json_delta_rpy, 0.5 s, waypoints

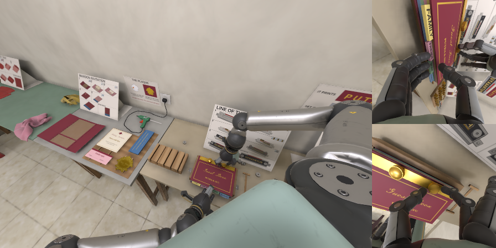R 335 -375 84, 0 0 -100, -26 -96 0, 29, tips 0 -24 145, 23 102 129, 0 22 147, -23 101 131. L 258 -231 67, 37 -72 -58, 26 -52 81, 16, tips 0 18 144, 23 -16 147, 0 -16 147, -23 -16 146. Base. Head -26 46. Camera 125 -38 757, 62 -30 -72, -44 -90 0

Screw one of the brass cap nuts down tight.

{"right": {"position": {"x": 0.1, "y": 0.0, "z": -0.4}, "rotation": {"roll": 0.1, "pitch": 0.0, "yaw": 39.3}, "thumb": {"thumb_x": 0.0, "thumb_y": -0.3, "thumb_z": 0.2}, "index": {"index_x": 0.0, "index_y": 0.0, "index_z": -0.1}, "middle": {"middle_x": 0.0, "middle_y": 0.5, "middle_z": -0.2}, "ring": {"ring_x": 0.0, "ring_y": 2.7, "ring_z": -2.7}}, "left": {"position": {"x": 0.5, "y": -0.5, "z": 0.1}, "rotation": {"roll": 0.0, "pitch": -0.1, "yaw": -0.1}, "thumb": {"thumb_x": 0.0, "thumb_y": 0.9, "thumb_z": -0.1}, "index": {"index_x": 0.0, "index_y": 5.0, "index_z": -1.8}, "middle": {"middle_x": 0.0, "middle_y": -0.7, "middle_z": -0.1}, "ring": {"ring_x": 0.0, "ring_y": -0.1, "ring_z": -0.2}}, "base": {"forward": -0.1, "left": -0.1, "turn_left": 0.0}, "head": {"pan": 0.1, "tilt": 0.0}}
